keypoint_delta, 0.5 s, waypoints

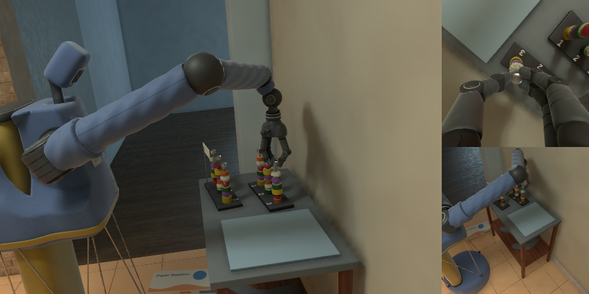R 176 534 1402, 1 100 -1, -73 1 68, 13, tips 0 -19 177, 15 15 177, -15 18 178. Base. Camera 736, -3 31 95, 100 9 0

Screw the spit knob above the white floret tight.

R498502501472499503526499497t500511496i500493497m500491497 B500500499
